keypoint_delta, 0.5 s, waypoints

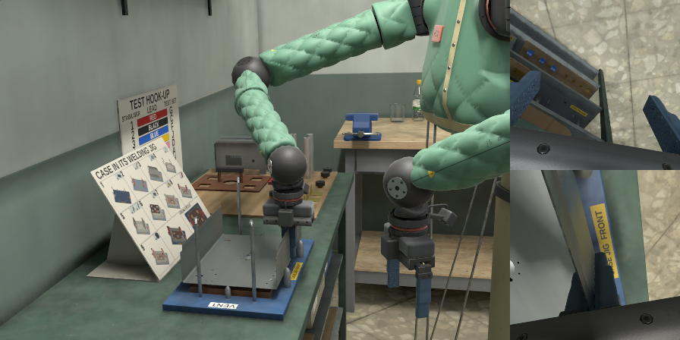R 61 519 1273, 0 100 0, 97 0 -24, 3. L 253 482 961, 0 100 0, 18 0 -98, 110. Base. Camera 583, -1 24 97, 100 4 0

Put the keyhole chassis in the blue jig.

R502506499500500501491501503 L500500500 B500500500
